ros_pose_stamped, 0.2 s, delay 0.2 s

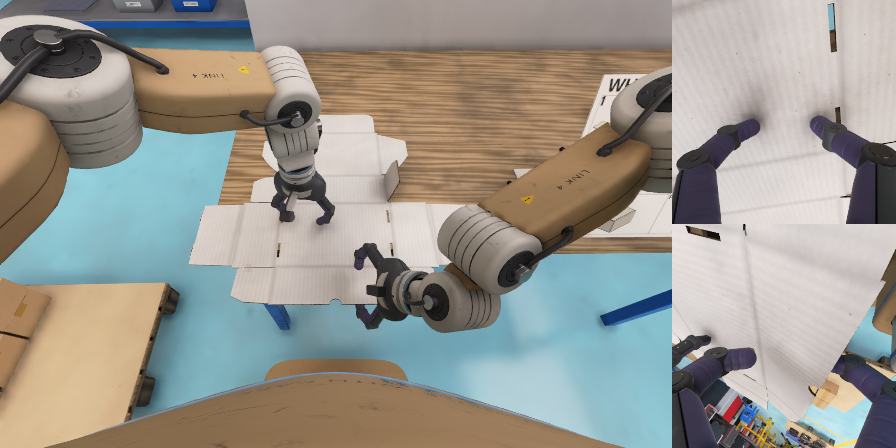R 294 -38 16, 41 43 -81, -89 -1 -45, 48, tips 0 -31 130, 0 33 132. L 437 63 18, 4 0 -100, 17 98 1, 45, tips 0 32 146, 0 -30 145. Base. Head 0 57. Camera 90 -1 538, 54 0 -84, 0 -100 0
right_pose: {position: {x: 0.2945, y: -0.0382, z: 0.0162}, orientation: {x: -0.710, y: 0.632, z: -0.010, w: 0.311}}
right_gripper: {position: 0.0477}
right_thumb: {thumb_x: 0.0000, thumb_y: -0.0310, thumb_z: 0.1297}
right_index: {index_x: 0.0000, index_y: 0.0333, index_z: 0.1316}
left_pose: {position: {x: 0.4365, y: 0.0632, z: 0.0177}, orientation: {x: 0.087, y: 0.996, z: 0.002, w: 0.018}}
left_gripper: {position: 0.0455}
left_thumb: {thumb_x: 0.0000, thumb_y: 0.0323, thumb_z: 0.1456}
left_index: {index_x: 0.0000, index_y: -0.0298, index_z: 0.1453}
base: {forward: 0.0000, left: 0.0000, turn_left: 0.000}
head: {pan: 0.001, tilt: 1.002}

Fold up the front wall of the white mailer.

right_pose: {position: {x: 0.3335, y: -0.0377, z: 0.0668}, orientation: {x: -0.709, y: 0.633, z: -0.010, w: 0.311}}
right_gripper: {position: 0.0356}
right_thumb: {thumb_x: 0.0000, thumb_y: -0.0307, thumb_z: 0.1294}
right_index: {index_x: 0.0000, index_y: 0.0293, index_z: 0.1293}
left_pose: {position: {x: 0.4363, y: 0.0647, z: 0.0086}, orientation: {x: 0.086, y: 0.996, z: 0.002, w: 0.019}}
left_gripper: {position: 0.0474}
left_thumb: {thumb_x: 0.0000, thumb_y: 0.0316, thumb_z: 0.1461}
left_index: {index_x: 0.0000, index_y: -0.0329, index_z: 0.1483}
base: {forward: -0.0001, left: 0.0000, turn_left: 0.000}
